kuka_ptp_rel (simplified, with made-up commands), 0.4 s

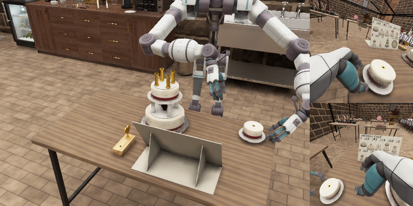R joints 73 28 -75 103 30 -71 101, 725 93 1010, 11 47 -88, 96 -27 -3, 62, tips 21 17 153, 30 99 154, 6 99 154. L joints 60 48 -68 50 140 -47 -33, 770 385 814, -13 -70 -70, -98 18 0, 62, tips 21 -17 153, 30 -99 154, 6 -100 154. Torso joints 550. Base. Camera 2127 46 1750, -84 -20 -51, -23 97 -1

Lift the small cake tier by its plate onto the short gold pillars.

R: PTP_REL {A1 -5.50, A2 -5.72, A3 -1.12, A4 -8.51, A5 -7.31, A6 12.47, A7 2.65}
R: GRIP(61.9)
L: PTP_REL {A1 -0.06, A2 -0.13, A3 -0.06, A4 -0.18, A5 -0.02, A6 -0.01, A7 -0.02}
L: GRIP(62.1)
